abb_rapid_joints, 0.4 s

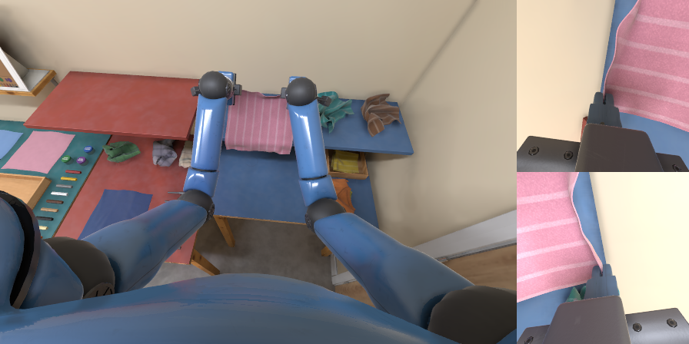R joints -19 34 93 -14 -78 -75, 734 -46 1241, 77 2 -64, 64 1 77, 2. L joints -5 30 99 -3 -79 -87, 733 166 1241, 77 -3 -64, -64 2 -77, 2. Torso joints 844. Base. Camera 98 7 1754, 51 6 -86, 11 -99 0
T_ROB_R: MoveAbsJ [-19.0,33.7,92.5,-13.7,-77.8,-75.5], vmax, fine, tool0;
T_ROB_R: g_MoveTo 1.9;
T_ROB_L: MoveAbsJ [-5.2,30.2,98.8,-2.5,-79.2,-87.4], vmax, fine, tool0;
T_ROB_L: g_MoveTo 1.9;
Set_torso [844.0];
Set_base [0.0,0.0,0.0];

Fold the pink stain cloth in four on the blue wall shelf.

T_ROB_R: MoveAbsJ [-18.4,35.7,89.3,-13.1,-77.1,-75.6], vmax, fine, tool0;
T_ROB_R: g_MoveTo 0.4;
T_ROB_L: MoveAbsJ [-5.1,32.3,95.6,-2.7,-78.7,-87.7], vmax, fine, tool0;
T_ROB_L: g_MoveTo 0.1;
Set_base [-0.1,0.0,0.0];
